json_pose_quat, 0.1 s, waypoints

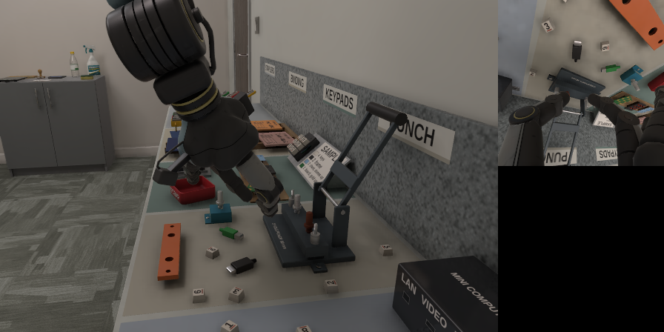R 697 -129 114, 41 31 -86, -53 84 5, 32, tips 0 -33 176, 30 124 157, 0 23 178, -30 125 157. Camera 630 -661 351, 11 94 -33, 99 -12 -1
{"arm": {"position": [0.697, -0.129, 0.114], "rotation": [0.250, -0.262, 0.927, 0.098], "gripper": 0.032, "thumb": [0.000, -0.033, 0.176], "index": [0.030, 0.124, 0.157], "middle": [0.000, 0.023, 0.178], "ring": [-0.030, 0.125, 0.157]}}

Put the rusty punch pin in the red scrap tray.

{"arm": {"position": [0.727, -0.132, 0.114], "rotation": [0.279, -0.286, 0.910, 0.108], "gripper": 0.026, "thumb": [0.000, -0.029, 0.176], "index": [0.030, 0.125, 0.157], "middle": [0.000, 0.022, 0.177], "ring": [-0.030, 0.124, 0.157]}}
